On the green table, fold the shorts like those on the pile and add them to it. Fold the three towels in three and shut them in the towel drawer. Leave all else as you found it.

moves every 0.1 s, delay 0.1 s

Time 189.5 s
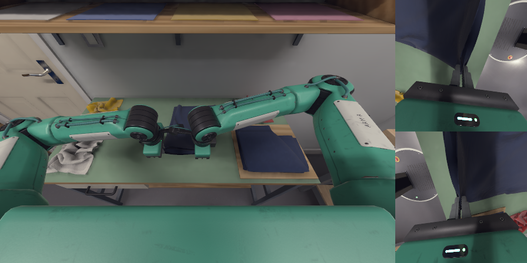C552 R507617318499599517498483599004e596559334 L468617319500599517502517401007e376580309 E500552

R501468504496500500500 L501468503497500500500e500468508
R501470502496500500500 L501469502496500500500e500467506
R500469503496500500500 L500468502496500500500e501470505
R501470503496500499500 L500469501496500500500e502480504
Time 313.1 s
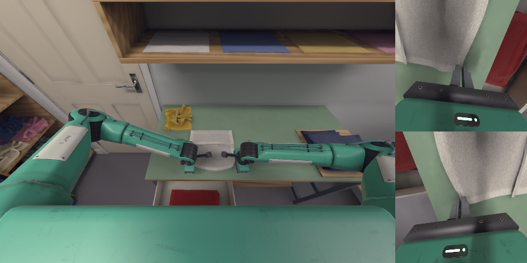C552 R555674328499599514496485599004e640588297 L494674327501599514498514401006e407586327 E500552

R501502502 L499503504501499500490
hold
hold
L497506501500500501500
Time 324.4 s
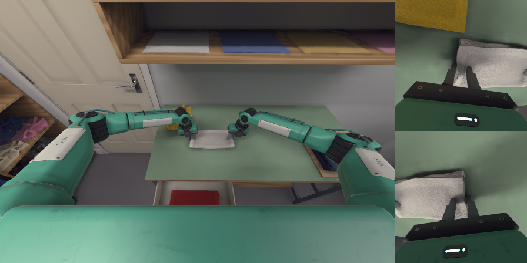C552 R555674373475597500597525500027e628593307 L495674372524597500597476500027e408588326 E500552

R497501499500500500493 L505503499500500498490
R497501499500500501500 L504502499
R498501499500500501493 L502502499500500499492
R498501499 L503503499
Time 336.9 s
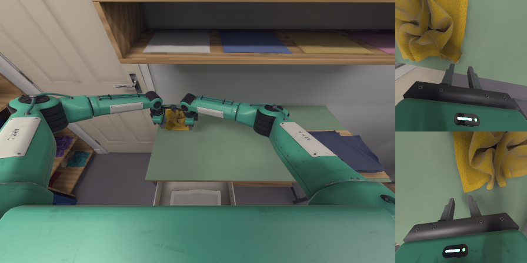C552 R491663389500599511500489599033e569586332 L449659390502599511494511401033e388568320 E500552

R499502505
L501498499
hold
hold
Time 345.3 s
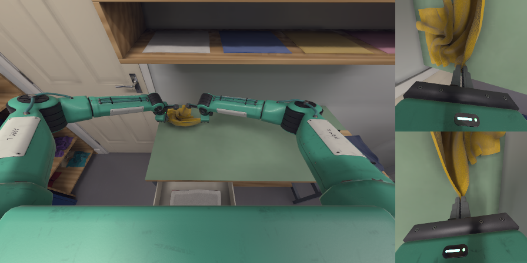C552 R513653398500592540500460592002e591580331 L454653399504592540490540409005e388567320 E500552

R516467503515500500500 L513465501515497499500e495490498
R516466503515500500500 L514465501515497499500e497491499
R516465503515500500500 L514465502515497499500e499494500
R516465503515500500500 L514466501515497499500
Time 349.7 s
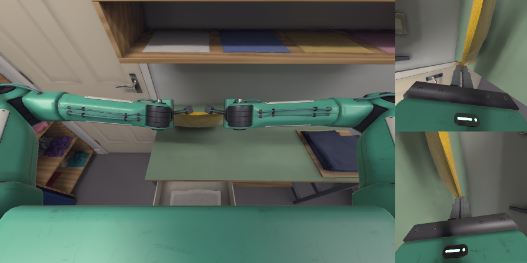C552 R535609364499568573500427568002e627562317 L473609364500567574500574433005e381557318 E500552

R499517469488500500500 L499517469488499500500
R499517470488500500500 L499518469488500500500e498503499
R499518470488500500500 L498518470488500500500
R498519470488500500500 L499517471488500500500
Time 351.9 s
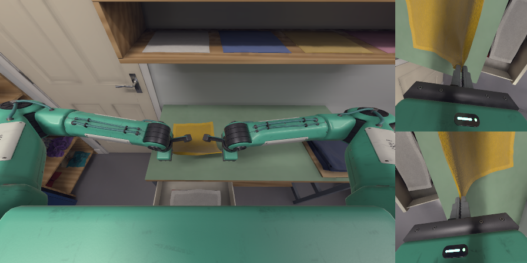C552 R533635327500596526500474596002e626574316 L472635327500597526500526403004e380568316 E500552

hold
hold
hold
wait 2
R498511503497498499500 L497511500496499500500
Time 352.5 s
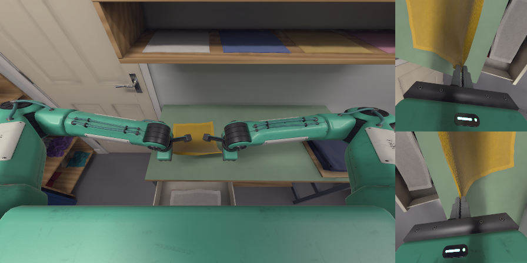C552 R533635328500597525500475597002e626574316 L472635327500596526500526404004e380568316 E500552

R496523507494497499500 L495523501493498500500
R494527511492497500500 L494527503492497500500
R495524512492497500500 L495524504492497499500e499508497
R496522512492497500500 L496521506492497499500e501505499
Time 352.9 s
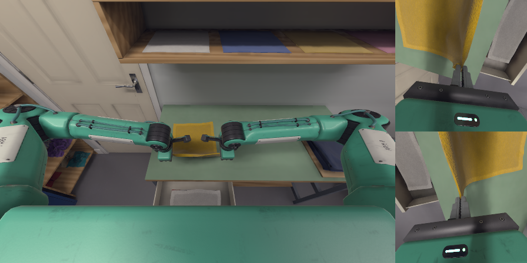C552 R532643331500598518497482598002e624577316 L471643328499598518503518402004e380572314 E500552

R497519512492497500500 L497519507492497500500
R498515514491498500500 L498516509491498500500
R498513516489499500500 L498513512490499499500
R499511517488500500500 L498511516489500499500
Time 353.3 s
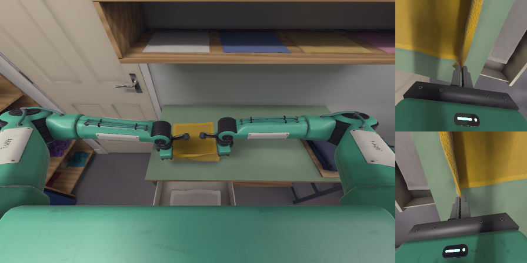C552 R530651336500600506493494600002e621580318 L469652332499600506507506400004e380574314 E500552

R499509518488500499500 L498510519488500499500
R499509520489500499500 L499510521488500499500
R499511520489500499500 L499510522488500499500
R499513522488500499500 L499512523489500499500
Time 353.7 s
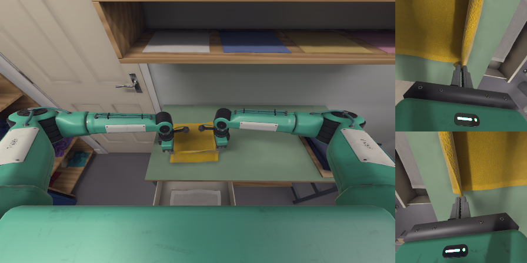C552 R530656345501599488492512599002e615582321 L468657340501599489507489401004e383576316 E500552

R499514524488500499500e475506511 L498514523489500500500
R498516526489500499500 L498516525489500500500
R498517527489500499500 L498518527489500499500
R499519528489500499500 L498519528489500499500
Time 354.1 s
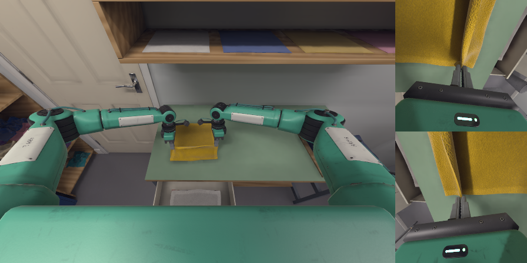C552 R529663355502596471493529595002e605585325 L468663351502596471507471404004e391580320 E500552

R499518528490500499500 L498519527489500499500
R499511517494500499500 L499511517494500500500
R500503505
hold
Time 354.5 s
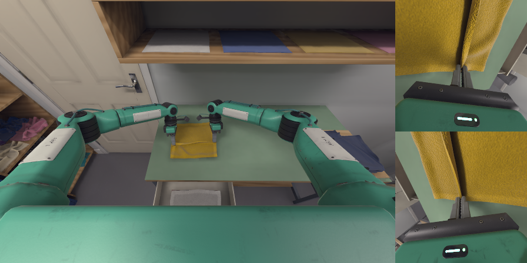C552 R528670365503590457493543590002e591590327 L467670361504590457506457410004e402586323 E500552

L500498498
hold
hold
R500500500 L500500500
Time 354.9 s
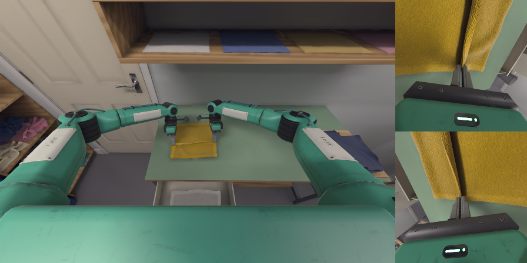C552 R528670366503591458493542590002e591590328 L467670361503591458506458409004e402586324 E500552

R501500499 L500500500
hold
hold
hold
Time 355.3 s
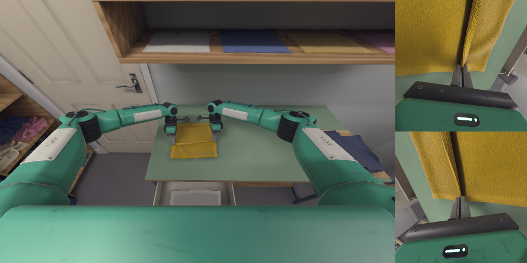C552 R528670366503591458493542590002e591590328 L467670362503591458506458409004e403586324 E500552

R499499502501500500500 L498499502
R498499504502500500500 L497499504501500500500e503497502
R498499505502500500500 L497500504502500500500
R500500503503500500510 L498500503503500500504
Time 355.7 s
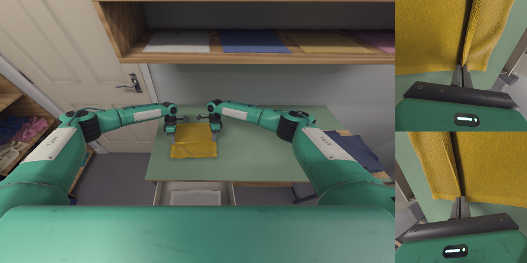C552 R528670367503591459493541591002e590590328 L466671363503591459506459409004e403586324 E500552

R500500502504500501506 L499500502504500501500
R500500501505500501504 L500499501506500501508
R500500501506500500500 L500500501507500500500
R500501500507500500508 L500501501506500500507
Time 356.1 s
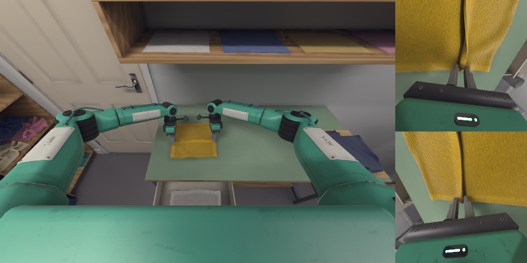C552 R528671369502594465493535593015e592589328 L466671364503594466506465406015e401585324 E500552

R500501501507500501500 L500501501506500501500
R500501502507500501500e505496500 L500500502507500501500
R500500504508500500500 L500500505509500500500
R499500508510500501500 L499500508511500500500
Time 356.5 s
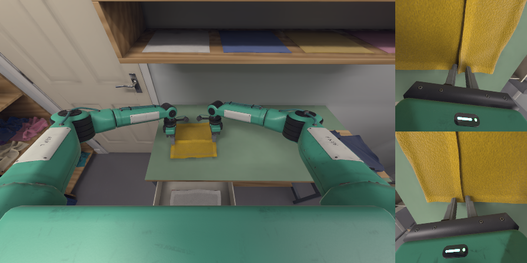C552 R527672370502597475493525597022e595588327 L466672365502597475507475403022e399584323 E500552

R499500512511500501500 L499500512512500501500
R500500515512500501500 L499500515512500501500
R499500517512500501500 L500500517512500501500
R499499517511500501503 L499499517511500501503e502497502
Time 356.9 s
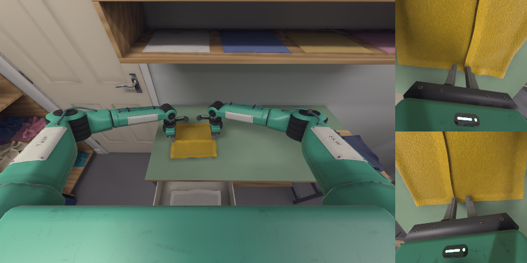C552 R527672376500600491493509599022e597587327 L465672371501600492507492401022e397583322 E500552

R499491515507500500500 L499491515507500500500e503493504
R499482513503500500503 L499483513503500500505
R499478514 L499478514
R499479515 L499479515499500500500
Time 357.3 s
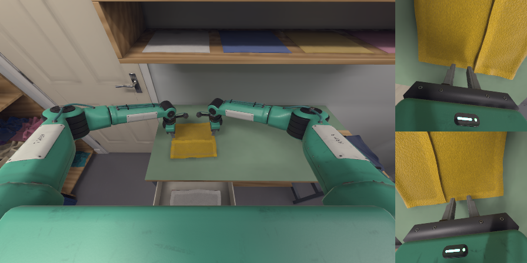C552 R527668382500600500493500600028e598585328 L465668378500600500507500400028e396580323 E500552

R499487518498500500500 L499487518497500500500
R500495522496499500503 L500495522496501500503
R500500528495498499500 L500500527495502500500
R500502532495498499500 L500502530495502500500
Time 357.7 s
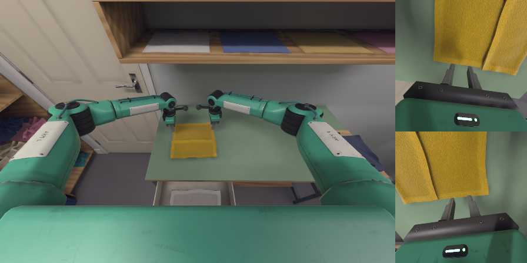C552 R526664392500600496492504600031e592583330 L465664387500600496506496400031e401578326 E500552

R500502531495499500500 L500503530496501500500
R500502528496499500500 L499503528496501500500
R501502525497499499500 L500502525497501500500
R501501514499499499503 L500501514499500500503
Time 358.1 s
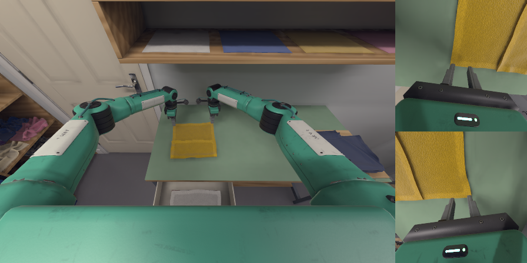C552 R526665405501599488490512599031e574584333 L464665400501599488504488401031e415581330 E500552

L500500504500500500500
hold
R501498498
hold
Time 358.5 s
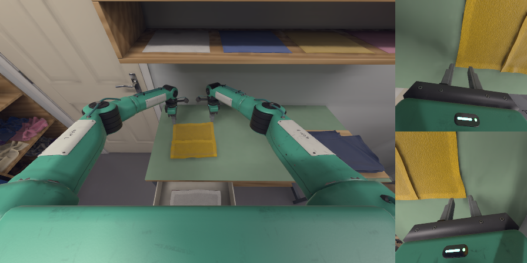C552 R526665407501599487489513599034e565584333 L464666403501599488504488401034e421582331 E500552

R500499498
hold
hold
hold
hold
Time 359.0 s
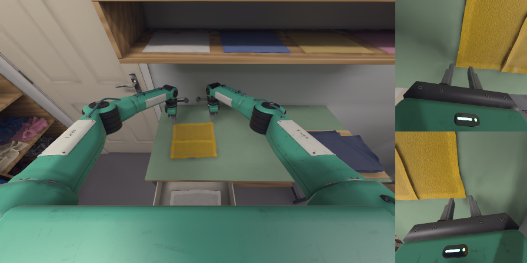C552 R526666408501599488489512599034e565584333 L464666403501599488504488401034e421582331 E500552

hold
R501498496 L500498497
R501497495
hold
L501498498
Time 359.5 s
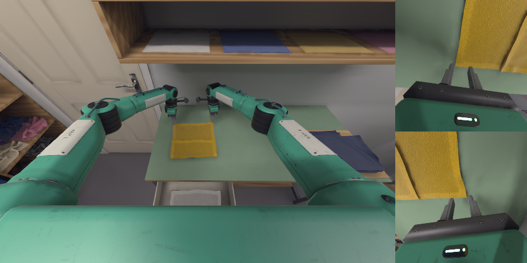C552 R526665407502599488489512599034e566584333 L464665402501599488504488401034e420582331 E500552

hold
hold
R500506498 L500506499
R500519497 L501519500e519509501
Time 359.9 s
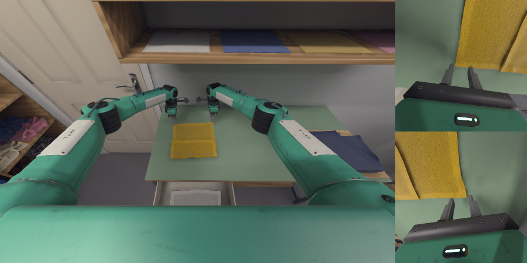C552 R526665407501599488489512599034e566584333 L464665402501599488504488401034e420582331 E500552

R500522496 L501522499e520511501
R500515497 L501514500
R501507498 L500508499
R500506496500500500494 L500507498501500500494
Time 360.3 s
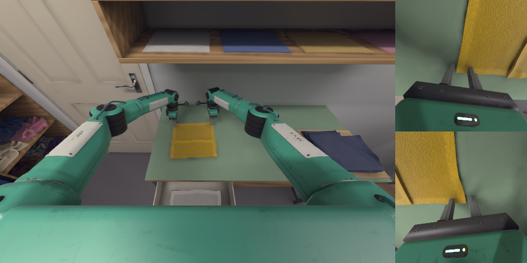C552 R526673407501599487489513599034e560588331 L465673403501599488504488401034e425585330 E500552

R501504495 L500504497500500500500
R501501495500500500496 L500503496499500500495
R501500495500500500494 L500503495
R501500495499500500492 L500502495499500500492
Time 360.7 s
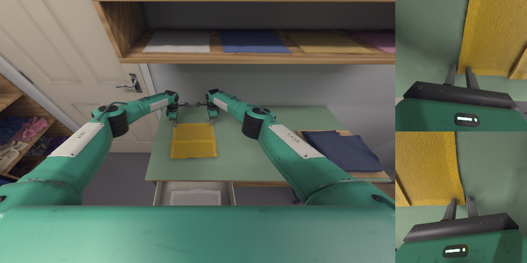C552 R526675407501599487489513599022e558589331 L465674403501599488504488401024e426586331 E500552

R501499494 L500502494
R501499494 L500502494499500500497
R502499494499500500496 L501502493498500500500
R502499494499500500492 L501502493498500500493
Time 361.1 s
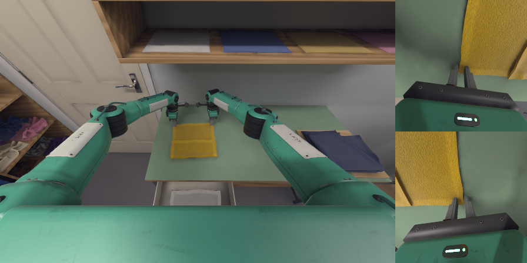C552 R526675406501599487489513598014e560589331 L465674402501599488504488401015e425586330 E500552

R501499493 L500502493
R501500493 L500502493
R501500494499500500497 L500502493498500500497
R501500494 L500502493
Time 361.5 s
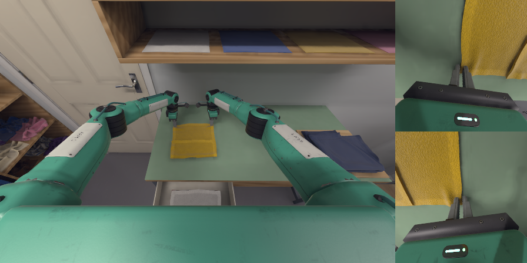C552 R526675405501599486489514598006e562589331 L464674401501599486504486401005e424586330 E500552

R501502493 L501504494
R502503493498500500500 L501505495499500500500
hold
hold
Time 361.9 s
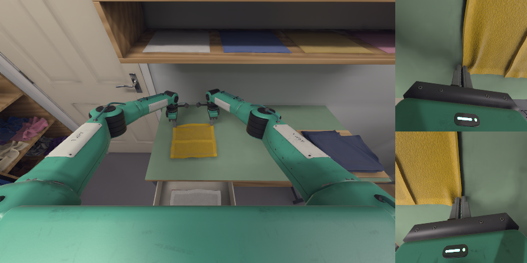C552 R526674404501599485489515598004e563589332 L464674401501599485504485401003e424586331 E500552

hold
hold
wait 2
R502500497 L502501495
R502488495502501500500e518492504 L502489493500500500500
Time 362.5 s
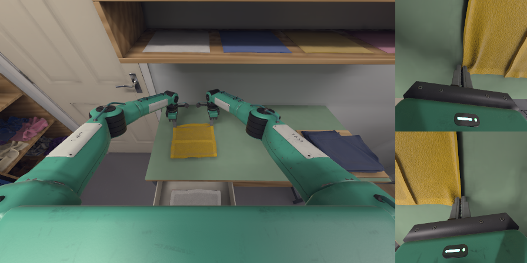C552 R526674404501599484489516598003e562589332 L464674401501599485504485401003e424586331 E500552

R502475493503502500500 L502476491502499500500
R502467488503502500500 L501467489503499500500
R500466485503502500500 L501467485503499500500
R501471483503502500500 L500471484503499500500
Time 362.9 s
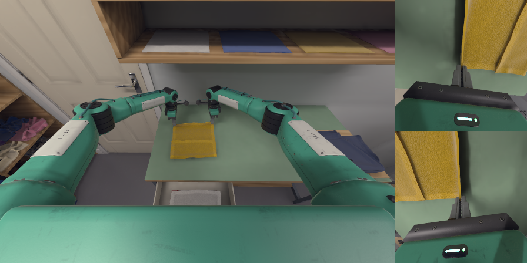C552 R526665400501599488491512599003e575584332 L465664396501599488505488401003e415581329 E500552

R501475483503502501500 L501476483503499500500e479485496
R501479479505501501500e530488497 L501479479505499500500e477485495
R501480475507501501500 L501480475507500500500
R502481469507501500500 L501481470507500500500
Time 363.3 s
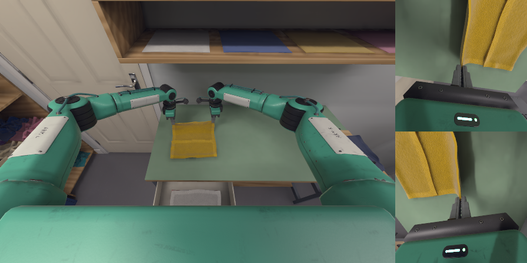C552 R527655392500600495493505600003e590578331 L465655388500600495506495400003e403574327 E500552

R501483465507500500500 L501483466507500500500
R501487464507500501500 L501487464507500501500
R501493464507500501500 L501492465507501501500
R501499464508500501500e521498491 L502499466508501500500e483497490
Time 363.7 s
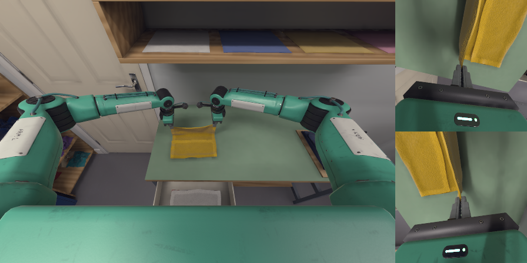C552 R527648378499600506494494600003e605575328 L466648375499600506506506400003e391570322 E500552

R501505464508500500500 L501505466508500500500e486500491
R501510465508500500500 L501510465508500500500
R501515465508501501500 L501514465508500500500
R501517467508501501500 L500517468508500501500
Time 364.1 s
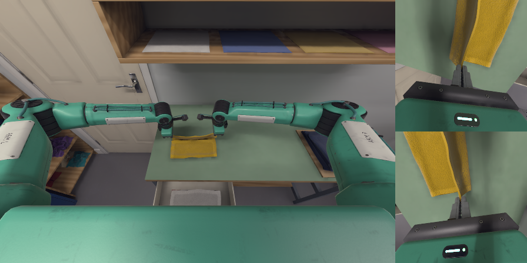C552 R528651364499598519494481598003e613575324 L466651361500598519505519402003e384569318 E500552

R501516472508500500500 L501517472508501501500
R501516476508500500500 L501516477508501501500
R501516479507500500500 L500516480507500500500
R500516481507500500500 L500516482507500500500
